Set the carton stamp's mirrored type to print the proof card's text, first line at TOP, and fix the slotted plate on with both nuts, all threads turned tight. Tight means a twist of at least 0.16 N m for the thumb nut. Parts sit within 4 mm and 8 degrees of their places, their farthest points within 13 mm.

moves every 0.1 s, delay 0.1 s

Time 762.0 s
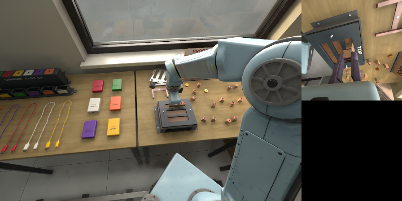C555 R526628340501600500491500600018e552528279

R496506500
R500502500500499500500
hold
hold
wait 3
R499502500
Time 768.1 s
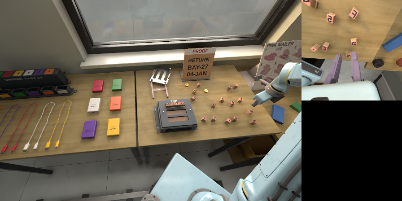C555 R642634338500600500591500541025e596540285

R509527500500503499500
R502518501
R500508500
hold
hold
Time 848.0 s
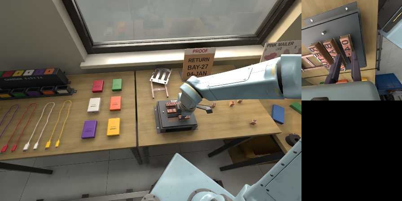C555 R542632318502600500505500400025e581527273

R519497532500527501500
R523500538500533501500
R525500542500537500500
R526501543500538500500
R525502542500537500500
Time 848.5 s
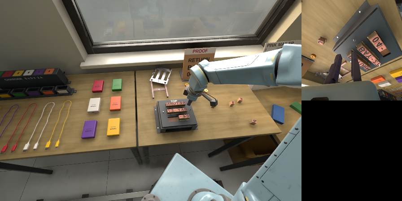C555 R553630337501600500449500414025e583531278

R525506542501536500500
R522512538501533500500
R516522527500524500500
R510529517500515500500
R505526508500507500500
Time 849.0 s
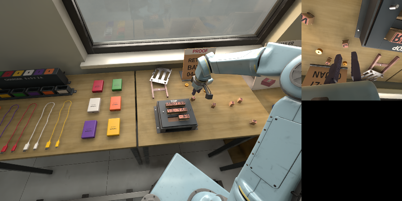C555 R564639357500600500410500457025e585543293

R501517502e504509509
R500509500e504505504
hold
hold
hold
hold
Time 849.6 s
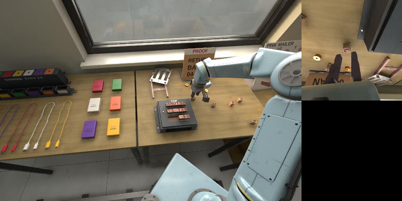C555 R565644358500600500409500458025e586545295

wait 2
R501506500
R502513500500501500500
R501517500
R500516500
R500513500
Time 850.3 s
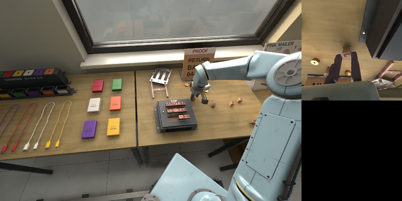C555 R565649358500600500409500459025e586547297

R501509500500500500491
R502505500
R502503501
R502502501501500500494
hold
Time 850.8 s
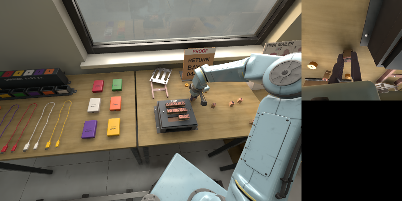C555 R566653358500600500409500459018e587550299

hold
hold
R500496500
R500488499
R499474498500502500500
R497462496500506500500
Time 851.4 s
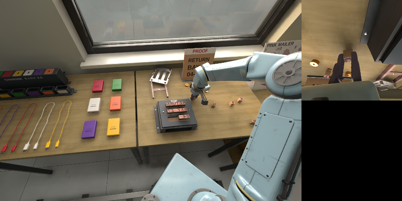C555 R566649358500600501409500460018e587548298

R491456491500514500500
R486456485499523500500
R482467479499531500500
R480480476500536500500
R479492475500537500500
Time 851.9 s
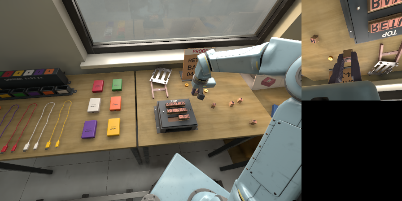C555 R559629350500600500400500499018e579535285

R479497475500537500500
R479499475500538500500e483488485
R479500475500538500500e483489485
R479500475500537501500
R479500475500537501500
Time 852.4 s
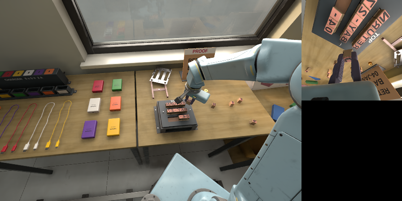C555 R548627336501600501423500564018e568527276

R480500475500538500500
R480500476500536500500
R481500478500532500500
R485500483500526500500
R491504490500517500500
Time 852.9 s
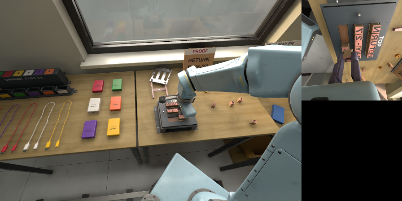C555 R537628323502600500478500598018e558522267

R496507494500509500500
R499506498
hold
R500500500
hold
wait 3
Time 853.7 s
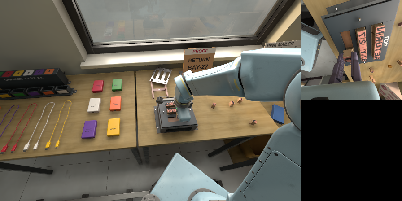C555 R536630321502600500490500599018e556522267

R498503500500501501500
R497507499
R498510499
R499511500
R500512500
R500511500
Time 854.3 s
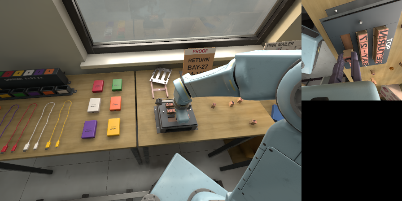C555 R535633321501600500491500600018e555523269

R500508500
R500506500
R502505500
R503503500
R502502500
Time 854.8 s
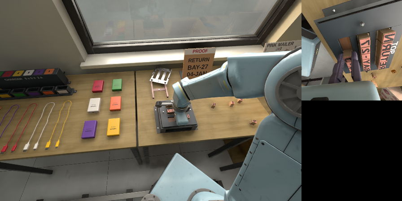C555 R535638321501600500491500600018e555525272

R500502500
hold
hold
hold
R500501500500500500510
R500501500500500500507
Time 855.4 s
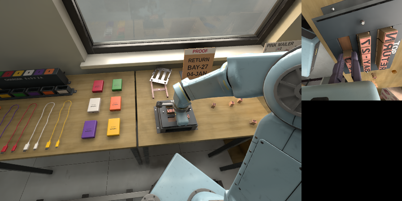C555 R535638321501600500491500600018e555525273

hold
hold
hold
hold
R499499500
R499498501
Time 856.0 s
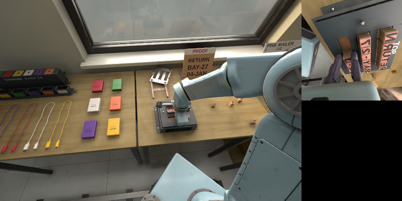C555 R535639321501600500491500600025e555525273

R500493501
R501487502
R504483506500501500500
R509483513500503500500
R519489526500505500500
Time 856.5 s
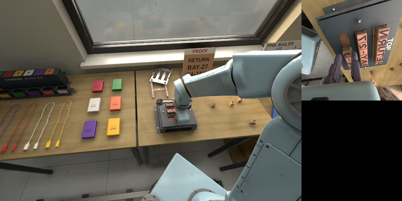C555 R536633323501600500492500600025e556523270

R527496537500507500500
R532501545500508501500
R535501549500509500500e517517530
R537500551500510500500e518520531
R536501550501510500500
